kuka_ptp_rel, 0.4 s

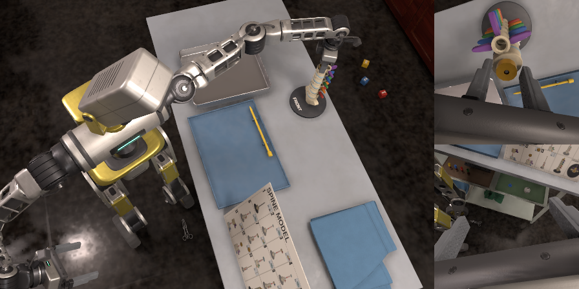R joints -23 54 46 127 -61 93 -75, 283 -287 317, 18 78 -60, 95 3 32, 110. L joints 51 95 -51 38 -88 93 -15, 194 768 269, 0 0 -100, 65 -76 0, 37. Torso joints 474. Base. Camera 646 -107 1477, -33 27 -91, 62 79 1

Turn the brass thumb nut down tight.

R: PTP_REL {A1 0.43, A2 0.69, A3 0.48, A4 0.00, A5 0.78, A6 0.11, A7 0.82}
L: PTP_REL {A1 -0.69, A2 0.85, A3 0.86, A4 1.40, A5 -0.07, A6 0.12, A7 49.55}
SET_torso({t1 -5.7})
